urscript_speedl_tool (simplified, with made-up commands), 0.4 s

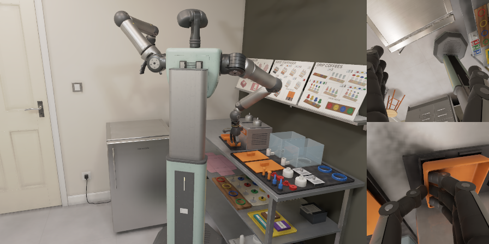R 403 676 1822, 12 97 20, -17 -18 97, 0, tips 0 -8 144, 23 6 146, 0 6 147, -23 6 146. L -242 164 1956, 0 100 0, 97 0 -24, 126, tips 0 76 145, 23 -74 147, 0 -74 147, -23 -74 147. Base. Camera 728, 0 27 96, 100 -1 0

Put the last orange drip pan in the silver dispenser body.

right: speedl(in_tool([0.003, -0.005, 0.022, 0.00, 0.00, 0.00]), a=5)
right: rq_move(254)
right: set_thumb([0.000, 0.000, 0.000])
right: set_index([0.000, 0.000, 0.000])
right: set_middle([0.000, 0.000, 0.000])
right: set_ring([0.000, 0.000, 0.000])
left: speedl(in_tool([0.000, 0.000, 0.000, 0.00, 0.00, 0.00]), a=5)
left: rq_move(0)
left: set_thumb([0.000, 0.000, 0.000])
left: set_index([0.000, 0.000, 0.000])
left: set_middle([0.000, 0.000, 0.000])
left: set_ring([0.000, 0.000, 0.000])
set_base([0.000, 0.000, 0.000])
